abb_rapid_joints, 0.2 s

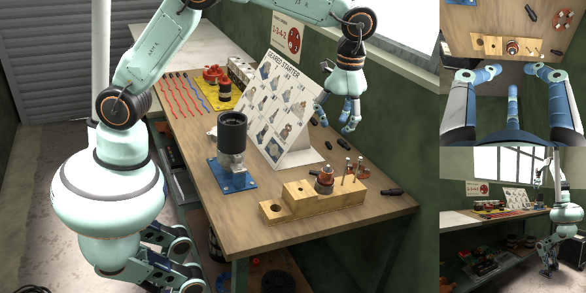R joints 31 21 76 5 74 -6, 457 -271 1055, 0 0 -100, 89 -45 0, 44, tips 0 -30 146, 26 15 146, -26 15 146. Torso joints 216. Base. Camera -81 -934 1509, 27 79 -55, 95 -32 0
MoveAbsJ [31.4,21.1,76.3,5.4,73.9,-5.6], vmax, fine, tool0;
g_MoveTo 43.8;
Set_thumb [0.0,-29.9,146.2];
Set_index [26.0,15.2,146.4];
Set_middle [-25.7,14.7,146.3];
Set_torso [215.9];
Set_base [0.0,0.0,0.0];

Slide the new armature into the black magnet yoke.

MoveAbsJ [31.3,21.8,78.2,5.5,71.2,-5.7], vmax, fine, tool0;
g_MoveTo 44.3;
Set_thumb [0.0,-30.1,146.3];
Set_index [26.3,15.4,146.5];
Set_middle [-26.0,15.0,146.4];
Set_base [0.0,0.2,0.0];
